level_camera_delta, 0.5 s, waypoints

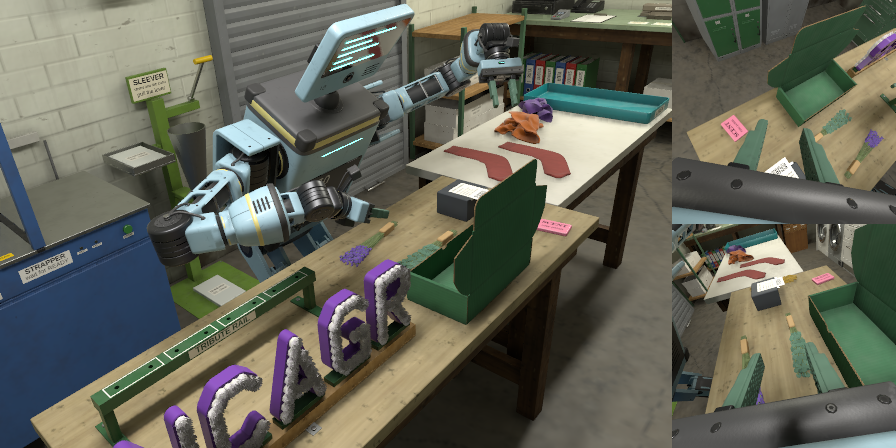R 50 625 1219, 65 46 60, 68 0 -73, 50. L 428 462 1497, 2 72 -69, -100 -1 -3, 40. Base. Camera 829, -4 47 88, 100 7 0

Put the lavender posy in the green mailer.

R532580677463477533500 L500500500 B500500500
